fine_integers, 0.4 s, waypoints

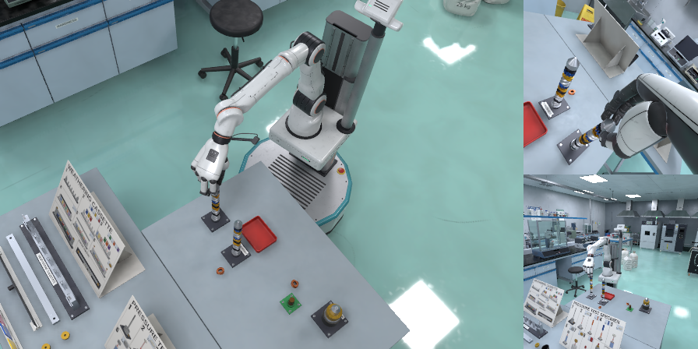R 687 1 258, 0 1 -100, 98 18 0, 19, tips 21 45 176, 34 85 178, 9 86 178, -14 58 80, -31 59 73. Base. Camera 1403 615 1805, -47 -28 -84, -61 79 8
68689,119,25789,-20077,-24038,-155,1931,2064,4512,17573,3408,8539,17791,896,8605,17769,-1418,5824,8013,-3089,5905,7266,0,0,0

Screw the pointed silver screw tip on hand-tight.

68602,162,25787,-24607,-19464,-8,463,2390,6579,16908,3165,7337,17399,819,7438,17276,-1453,6055,7903,-3036,5903,7223,-5,-1,1
